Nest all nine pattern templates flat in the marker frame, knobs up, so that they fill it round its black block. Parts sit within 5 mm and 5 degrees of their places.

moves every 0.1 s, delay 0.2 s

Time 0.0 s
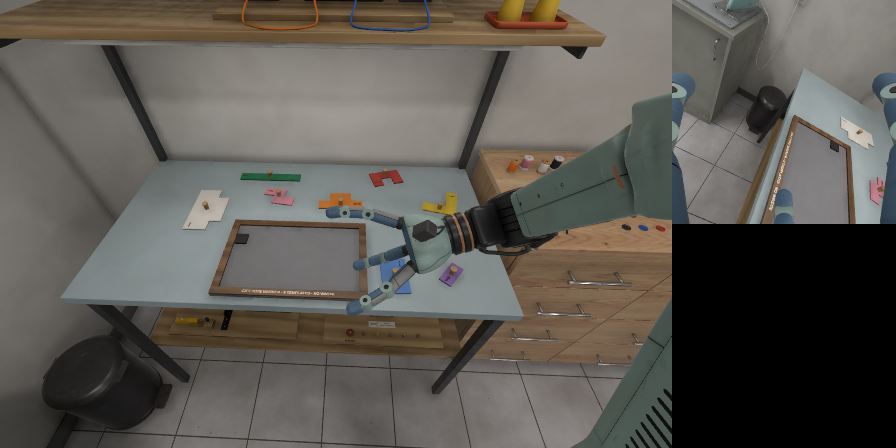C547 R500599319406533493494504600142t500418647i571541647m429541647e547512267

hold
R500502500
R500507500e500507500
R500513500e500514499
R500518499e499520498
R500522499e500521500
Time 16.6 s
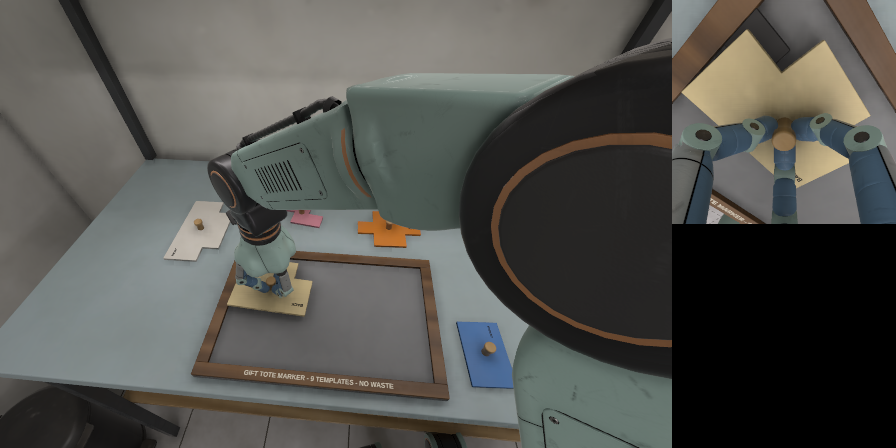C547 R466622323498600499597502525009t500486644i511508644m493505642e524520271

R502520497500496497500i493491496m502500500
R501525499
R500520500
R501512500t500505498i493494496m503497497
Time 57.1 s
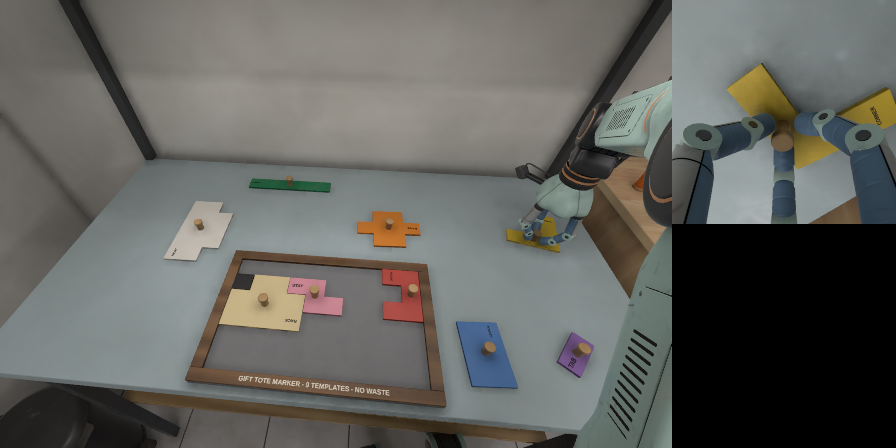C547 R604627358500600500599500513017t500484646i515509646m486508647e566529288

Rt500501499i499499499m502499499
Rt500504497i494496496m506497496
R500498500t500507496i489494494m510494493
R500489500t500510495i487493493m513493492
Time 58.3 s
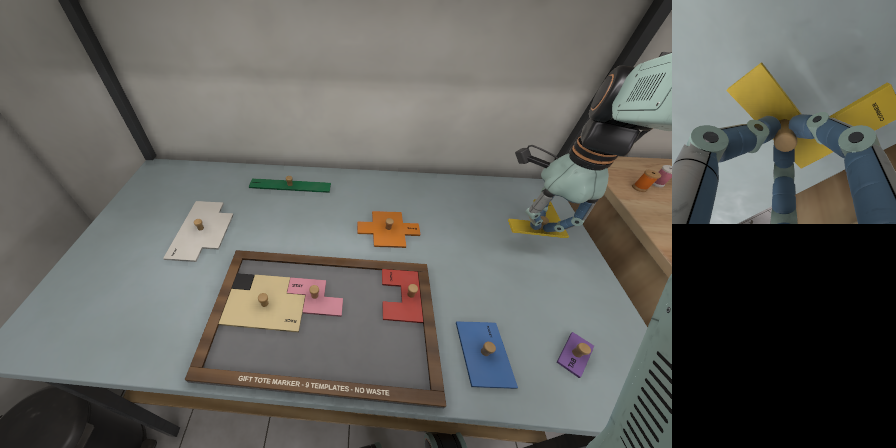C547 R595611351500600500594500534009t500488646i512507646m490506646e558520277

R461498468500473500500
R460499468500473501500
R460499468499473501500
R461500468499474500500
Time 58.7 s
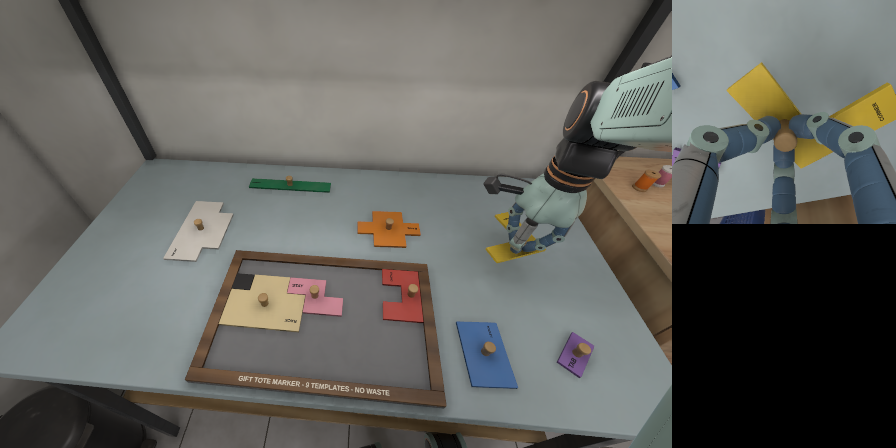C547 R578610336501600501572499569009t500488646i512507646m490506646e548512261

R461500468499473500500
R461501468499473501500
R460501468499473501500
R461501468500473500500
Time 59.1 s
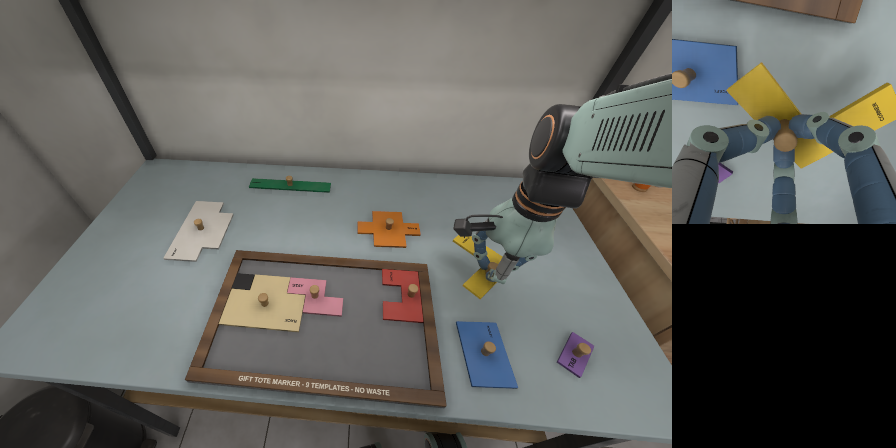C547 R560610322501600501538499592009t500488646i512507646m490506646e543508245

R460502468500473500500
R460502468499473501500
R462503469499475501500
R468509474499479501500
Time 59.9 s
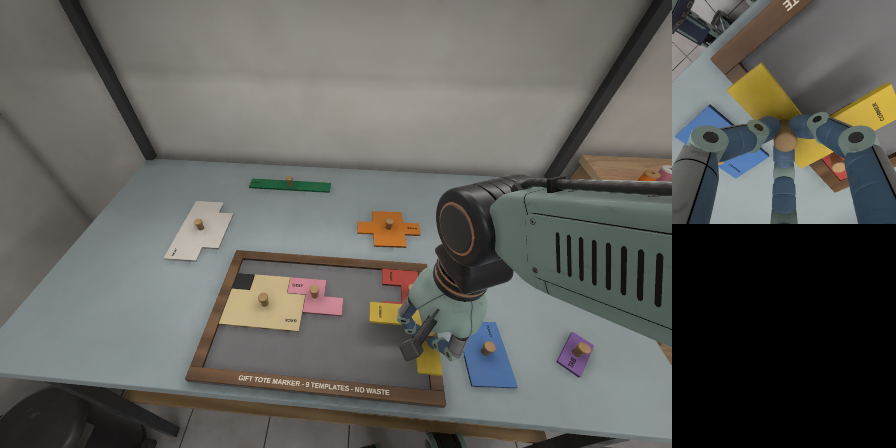C547 R530615296501600501465500594009t500488646i512507646m490506646e552507225

hold
hold
R500500500
hold
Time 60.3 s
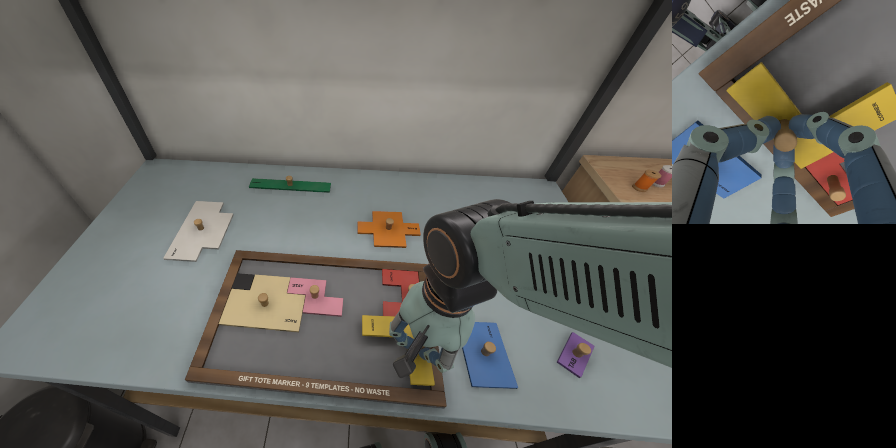C547 R528620295500600500463500593009t500488646i512507646m490506646e552507228

R499504500501502501500
R499506499501504502500
R500506499501503501500
R500504500
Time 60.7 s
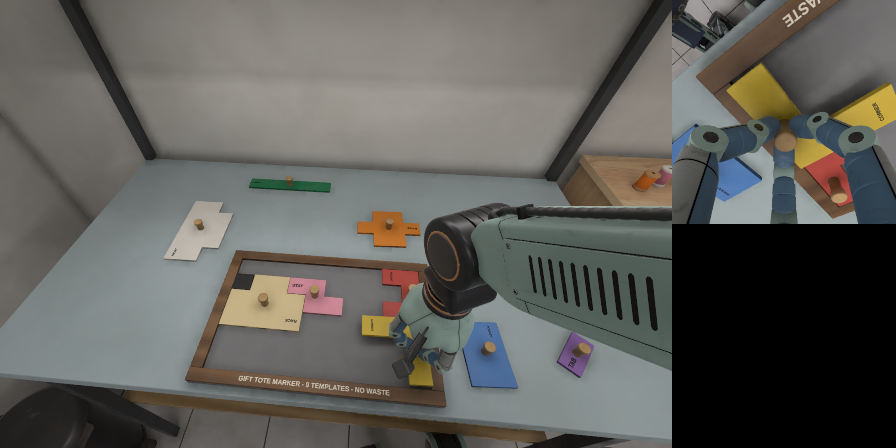C547 R528622295499600501465499594009t500488646i512507646m490506646e552507228

R500504500
R500504500
R501504500
R502503500
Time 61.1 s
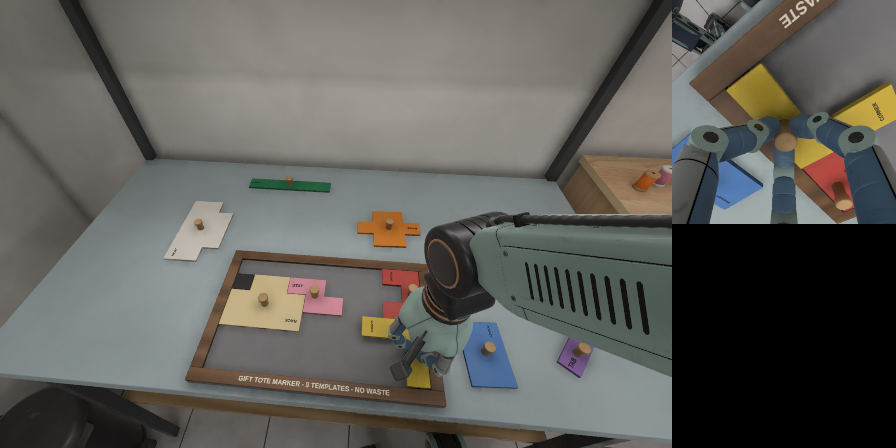C547 R528624295499600501467498594009t500488646i512507646m490506646e551507229

R501503500
hold
hold
hold
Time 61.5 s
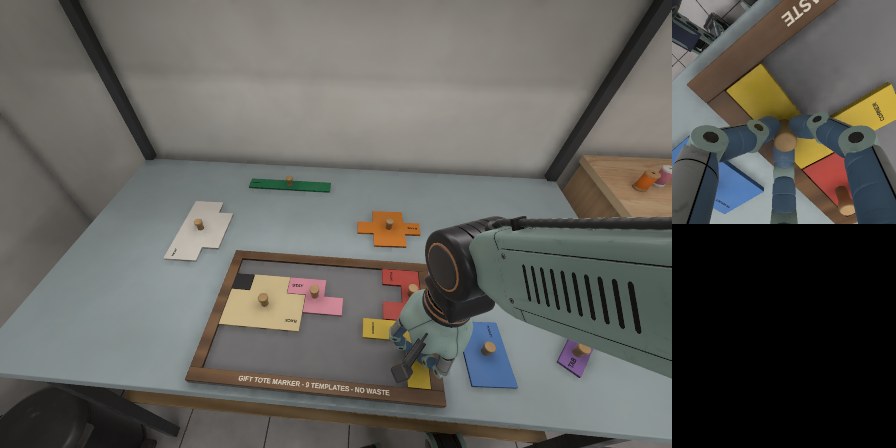C547 R528625295498600502467498594009t500488646i512507646m490506646e551507230

R500501500t500506497i491495495m509495495
Rt500502499i497498499m503498499
Rt500499500i501501500m499501500
Rt500497500i503502500m497502500
Rt500495500i504503500m496502500
Rt500490500i508505500m491505500
Rt500492500i505503500m493504500
hold
R500498500i502501500m497502500
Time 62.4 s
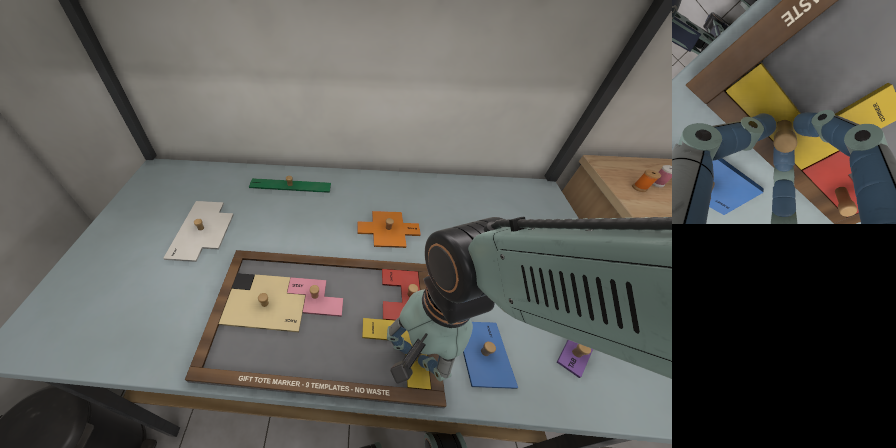C547 R528625295498600502467498594020t500482646i516510646m485508646e551507230

R500488500
R502478502501500500500t500499500
R510474510506500500500
R519476521512501500500
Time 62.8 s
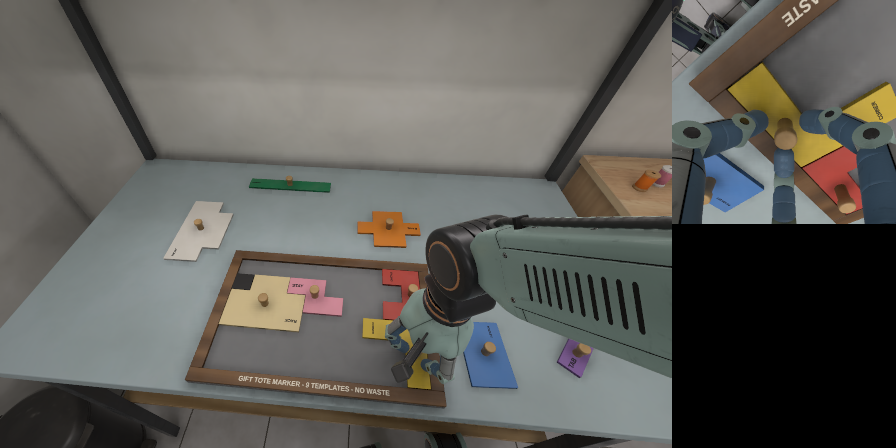C547 R528623295498600502467498594031t500477646i520512646m480512646e551507229

R526481530517501500500
R531488535519501499500
R533492538520502498500
R534493539520502497500
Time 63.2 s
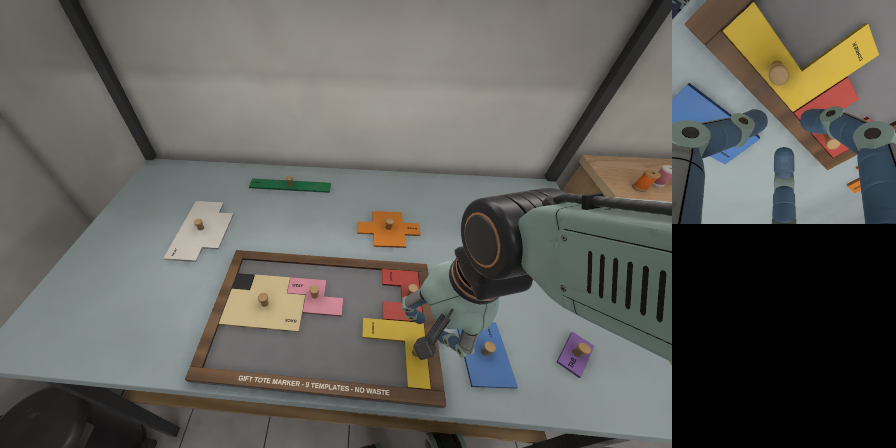C547 R536613304498598518467483593032t500476646i521512646m479512646e550508219

R533493538518501496500
R534493539517502496500
R534493539514502495500
R534494539512502495500
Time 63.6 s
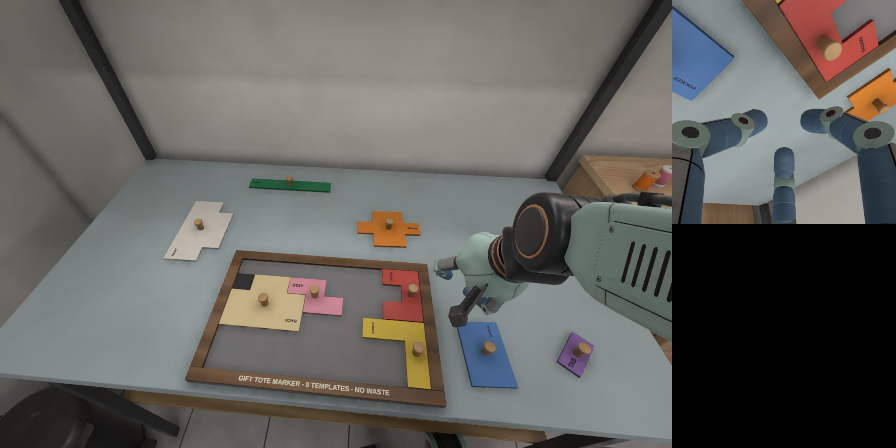C547 R550609321501590544468459585032t500476646i521512646m479512646e543508220

R533495540509502495500
R534495540506503495500
R534497540505503495500
R533499540503502496500
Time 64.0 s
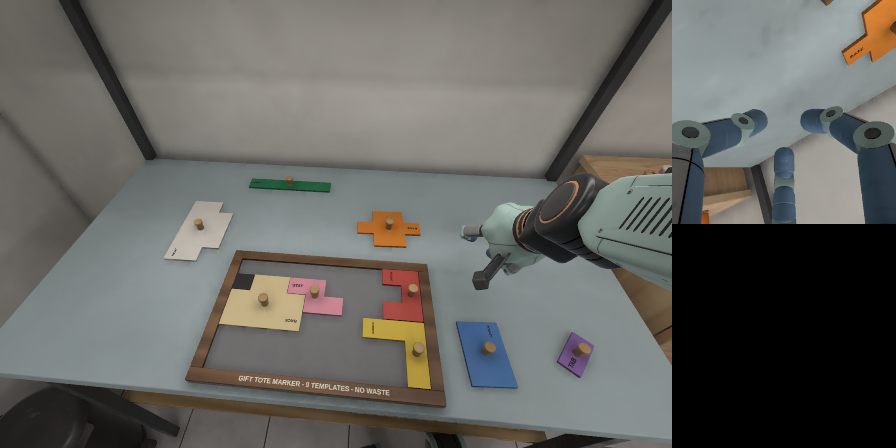C547 R565606339508581559468446578032t500476646i521512646m479512646e540507232

R533500540502502497500
R532501539501502497500
R526502532501502497500
R518502523
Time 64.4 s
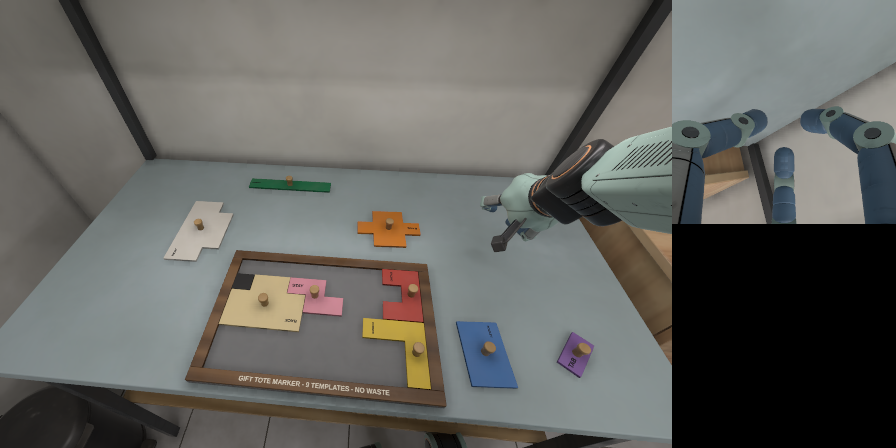C547 R579605356514577562467445577032t500476646i521512646m479512646e544509249

R509501512500501499500
hold
hold
hold
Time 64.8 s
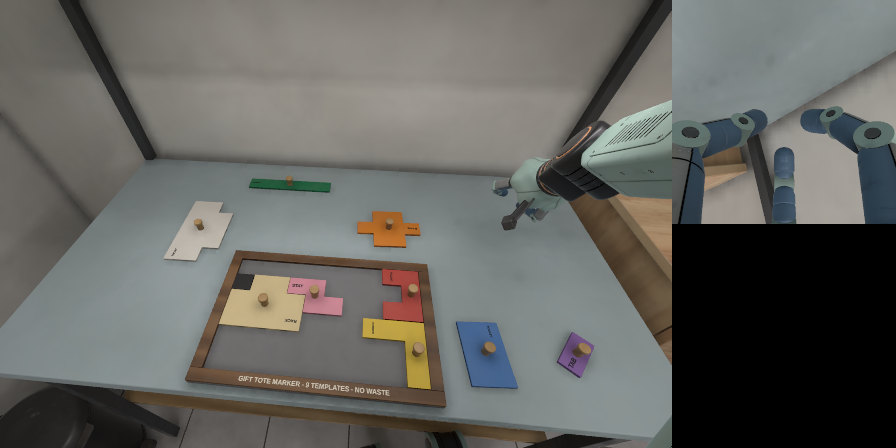C547 R588605367518577561467446577032t500476646i521512646m479512646e548512260

hold
hold
B500502499
B500505498
B501509496
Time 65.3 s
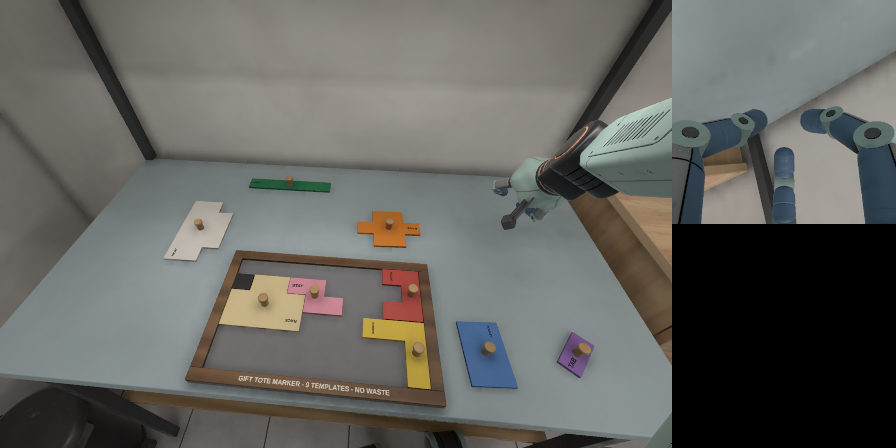C547 R588605367518577562467446577032t500476646i521512646m479512646e548512260

B501513495
B501516493
B501519492
B501523491
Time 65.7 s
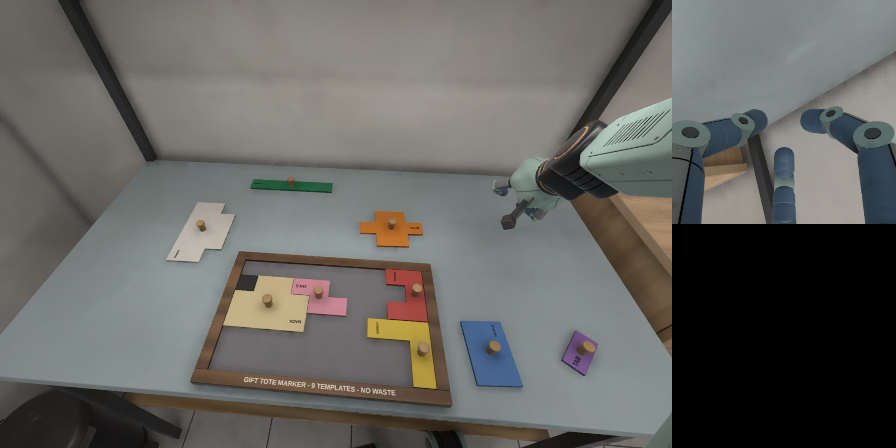C547 R588606367518577562467446577032t500476646i521512646m479512646e548512260

B501526490
B502528488
B502530487
B502532487
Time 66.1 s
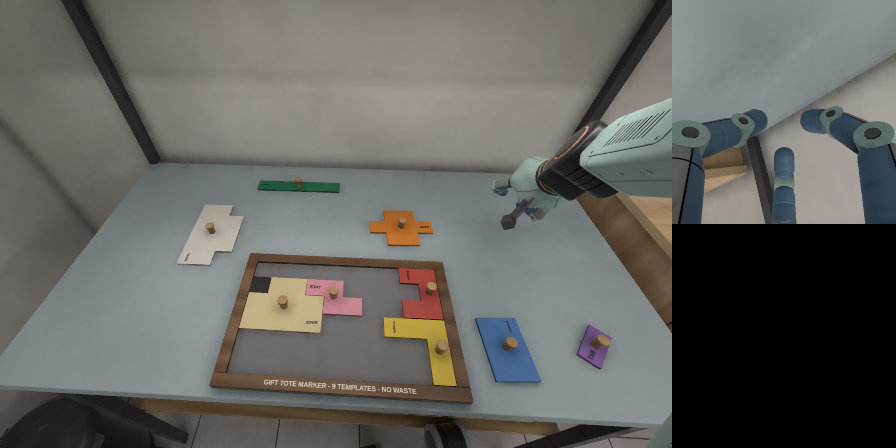C547 R588605367518577562467446577032t500476646i521512646m479512646e548512260

B502534486
B502536485
B502537484
B503537484
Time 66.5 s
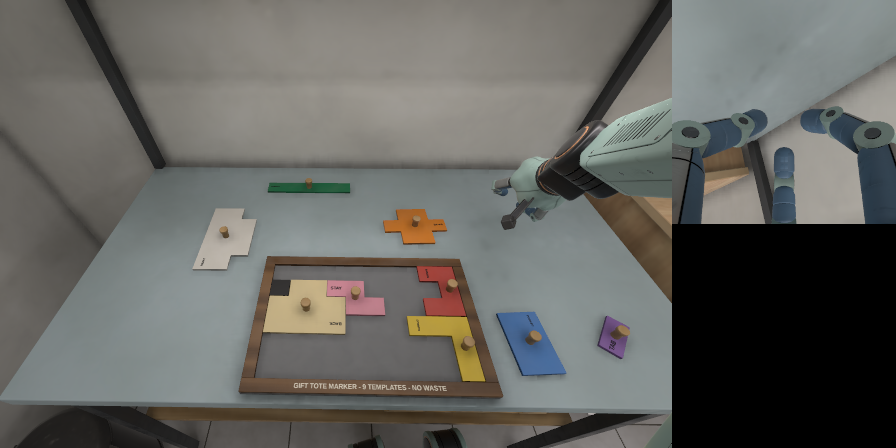C547 R588606367518577562467446577032t500476646i521512646m479512646e546512260

B503538484
B502538485
R500500500 B502538485
B502537484
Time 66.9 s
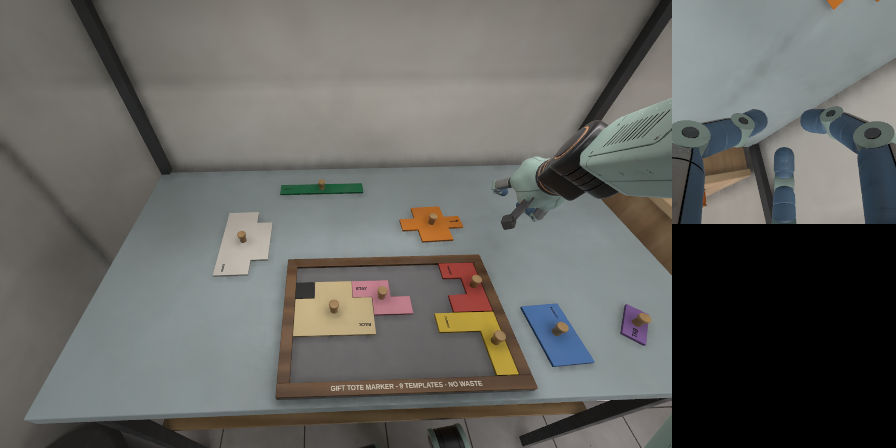C547 R588606367518577562467446577032t500476646i521512646m479512646e548512260

B502536484
B502535486
B502533487
B502531487
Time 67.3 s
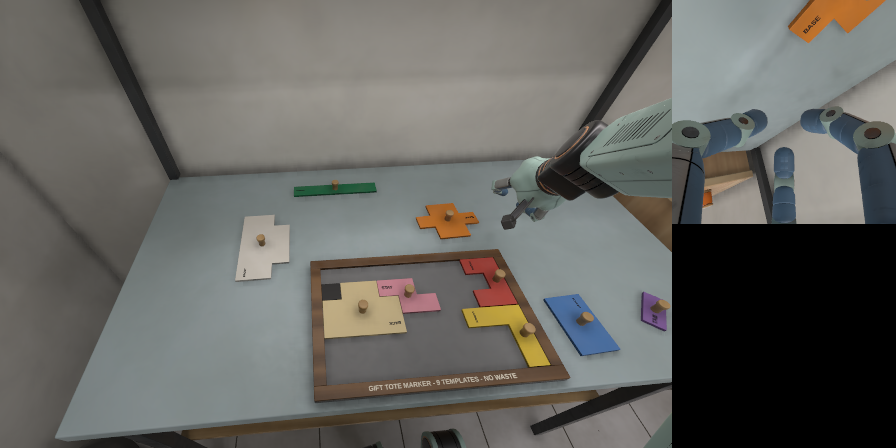C547 R588605367518577562467446577032t500476646i521512646m479512646e548512260

B502529487
B502527489
B502524490
B501521492
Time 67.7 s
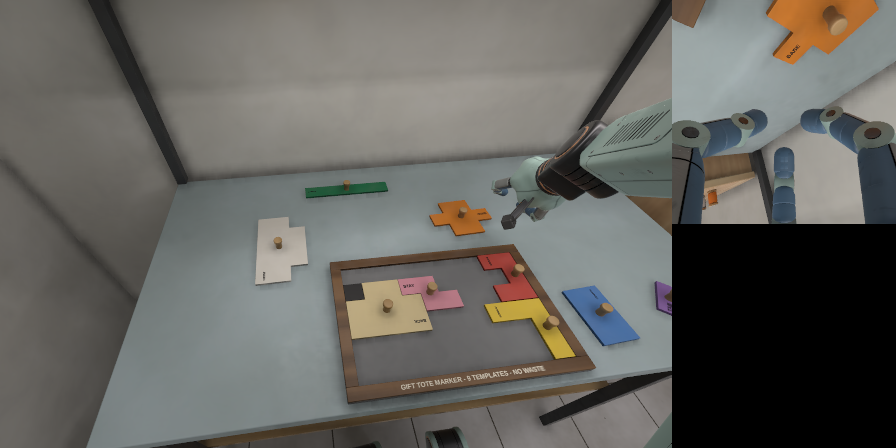C547 R588605367518577562467446577032t500476646i521512646m479512646e548512260

B501517493
B501514494
B500511495
B500507497
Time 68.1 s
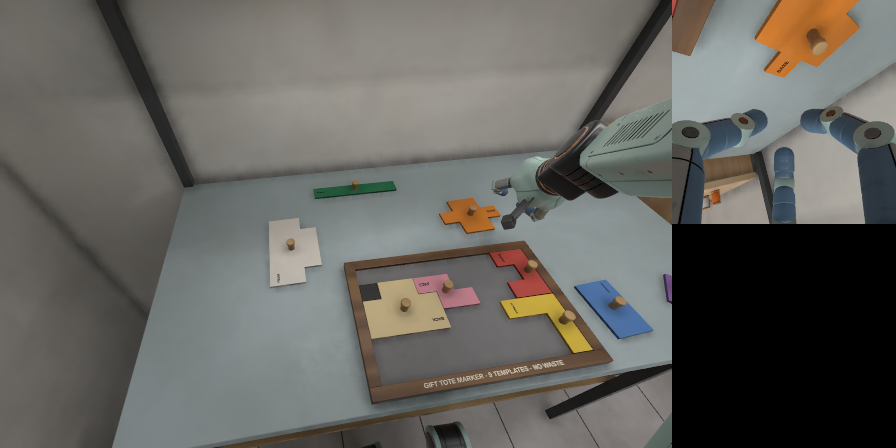C547 R588605367518577562467446577032t500476646i521512646m479512646e548512260

hold
hold
hold
hold
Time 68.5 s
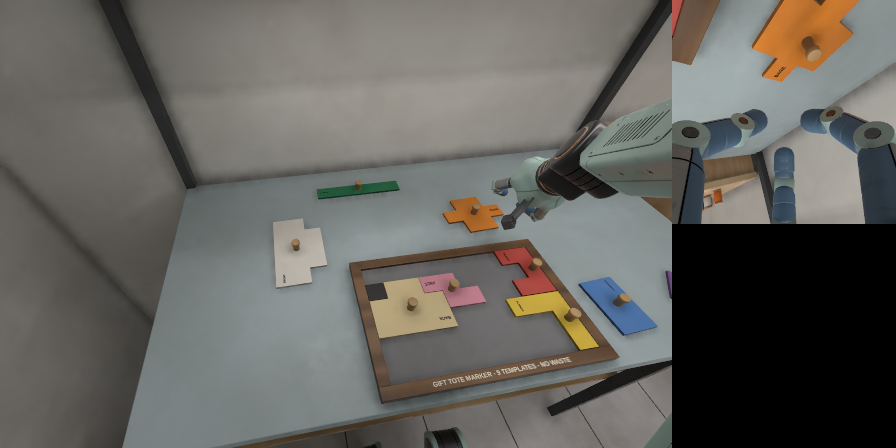C547 R588605367518577562467446577032t500476646i521512646m479512646e548512260

R509500495498501499500
R521501489497501498500
R532501482496502498500
R540502478495503497500
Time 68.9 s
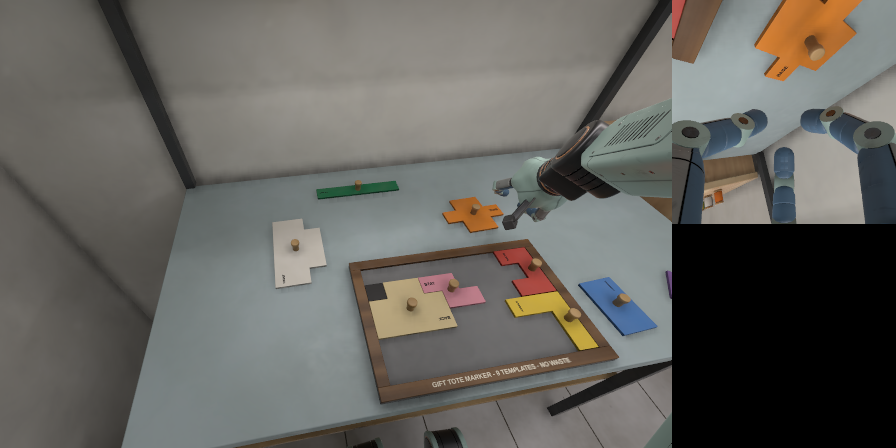C547 R589605366519577561467447578032t500476646i521512646m479512646e548512260

R544503476495503495500
R546504475496504494500
R545506474498504494500
R545507474500503493500
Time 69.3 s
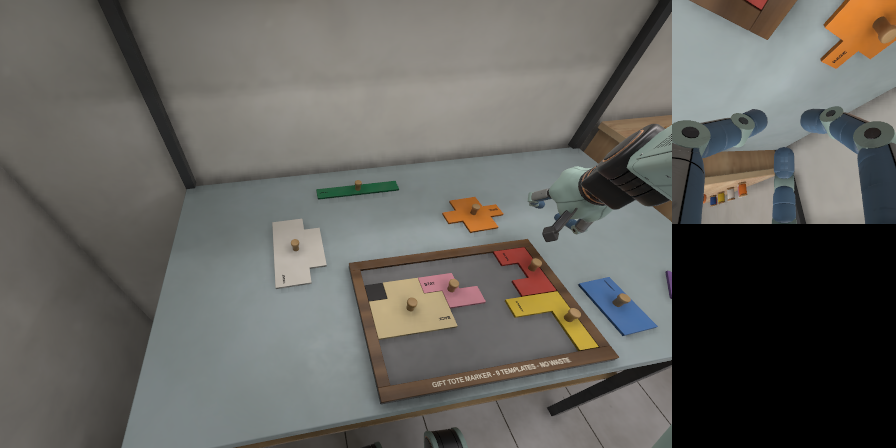C547 R606606357524580555468454582032t500476646i521512646m479512646e550512260

R545506475499503494500
R546506475496504496500
R545506476492503500500
R545507477487502504500
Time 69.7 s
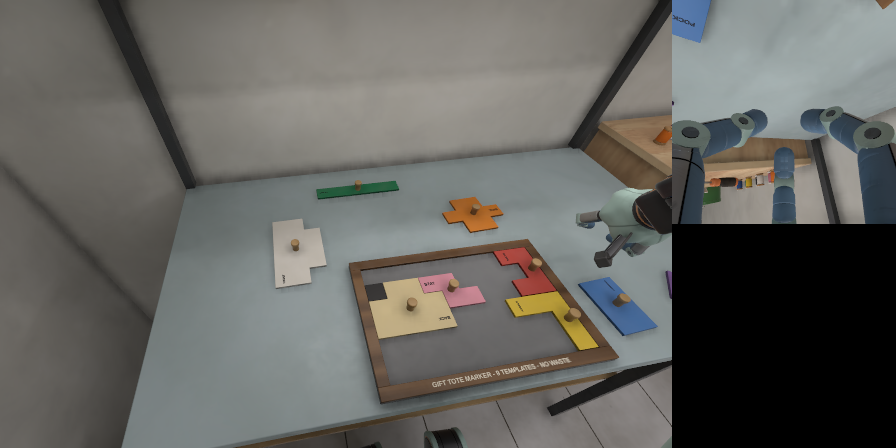C547 R626609346534578552468458585032t500476646i521512646m479512646e553512261

R545510477482502510500
R545513478479502516500
R543514479477502519500
R538514482478501518500
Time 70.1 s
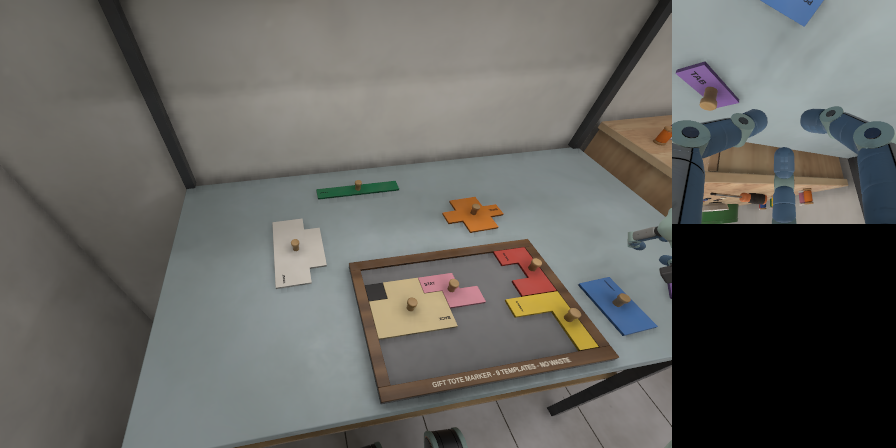C547 R646612335529589536473472592032t500476646i521512646m479512646e565516268

R528511486482501515500
R517507492488501510500
R507503496494500505500
hold
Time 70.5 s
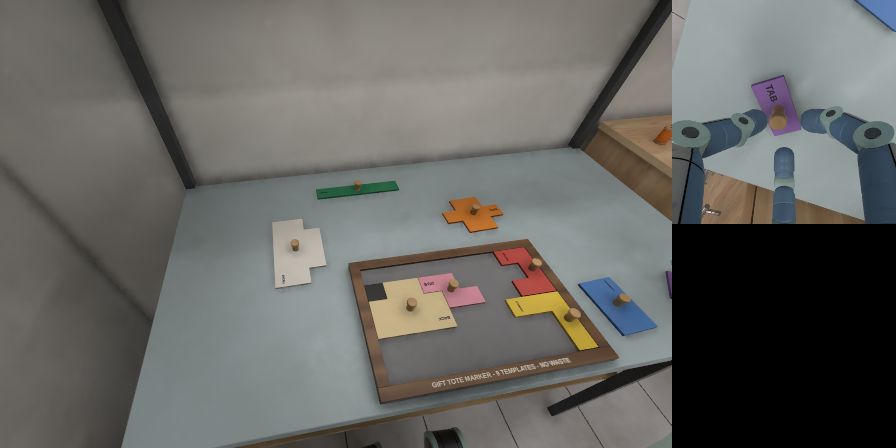C547 R661618326504600505479496598032t500476646i521512646m479512646e588531278

hold
hold
R500500501
hold
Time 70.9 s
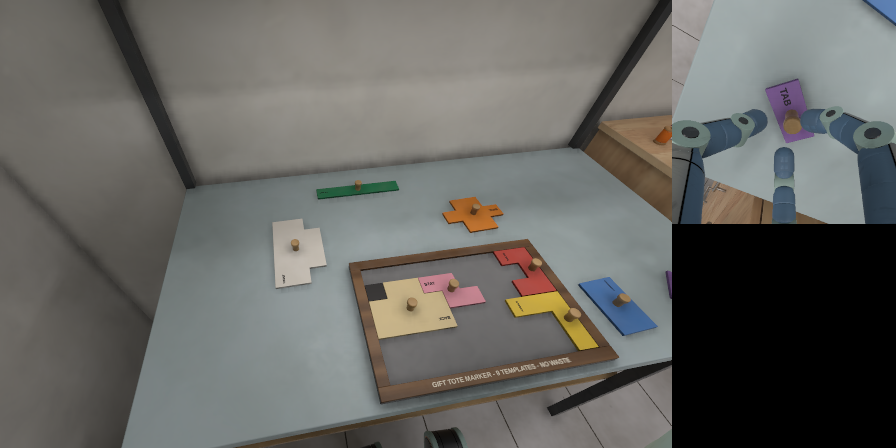C547 R663619325500600500479500598032t500476646i521512646m479512646e593534279

R500502503
R499505506
R499510507t500501500i498499499m502499499
R500514505t500504499i494496498m506496498
R500514503t500499500i499500500m500499500
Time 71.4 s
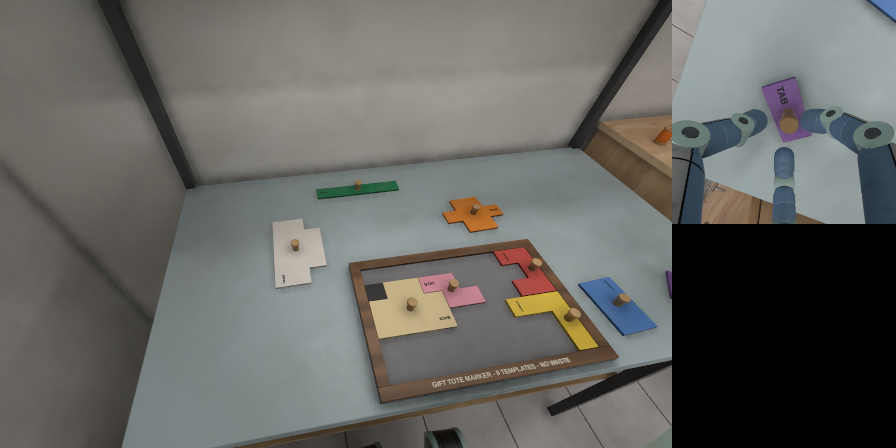C547 R663620327500600500479500598032t500476646i521512646m479512646e593535280

R500512501t500503499i496498499m504498499
R500509500t500503501i499499501m501499501
R500505500t500503501i498499501m502499501
Rt500503501i498499501m502499501
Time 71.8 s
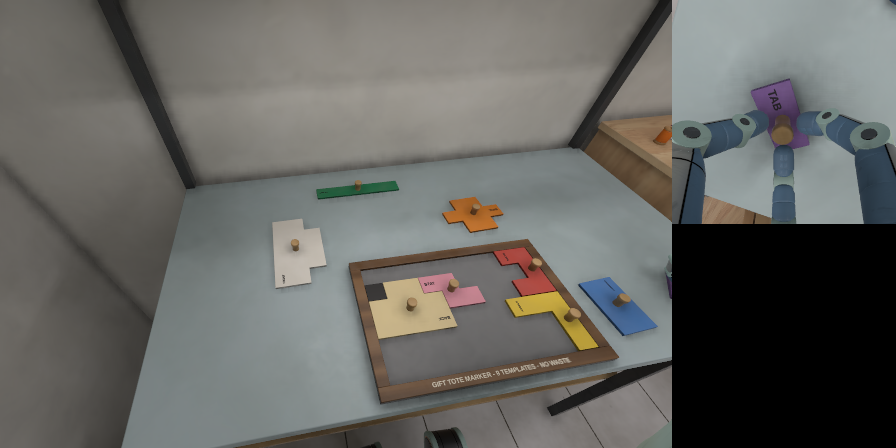C547 R663626328500600500479500598027t500477646i518510645m482510645e594537282

Rt500504501i497498501m503498501
R500500500t500505500i496498500m504498500
Rt500505500i496498500m504498500
Rt500506500i495497500m505497500
